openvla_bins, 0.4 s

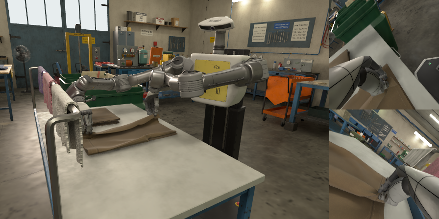R -359 102 1021, 12 99 0, 52 -6 -85, 0, tips 17 41 134, 25 55 136, 9 54 135, -11 51 132. L -60 30 1303, 13 99 0, 52 -7 -85, 0, tips 18 -48 132, 23 -63 135, 6 -62 135, -11 -57 132. Base. Camera 1236, 4 -96 -26

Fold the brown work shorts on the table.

127 131 129 128 128 128 0 128 128 128 128 128 128 128 128 128 128 128 128 127 134 131 128 128 128 0 128 128 128 128 128 128 128 128 128 128 128 128 128 128 128
